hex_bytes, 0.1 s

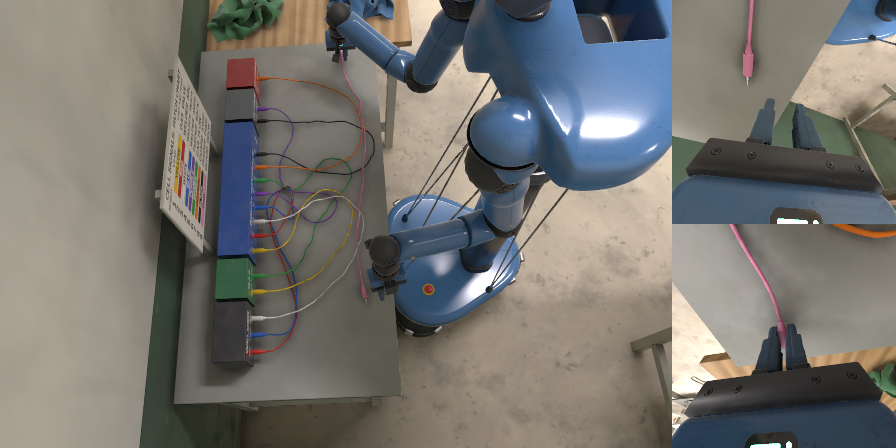R -70 1459 1220, -1 99 16, -100 0 -4, 11. L 55 1429 381, 6 98 -20, 96 -1 26, 28. Base. Camera 2343, -6 92 38, 100 6 0

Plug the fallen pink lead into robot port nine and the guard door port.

80A7B77FF800800800FF2800800800800800800B4A8467F4800
